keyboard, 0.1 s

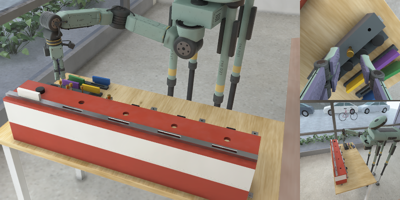R -392 762 1315, 1 100 0, -41 0 91, 34. Base. Camera 1679, 1 56 83, 100 -2 0

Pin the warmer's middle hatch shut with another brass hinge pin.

> f4
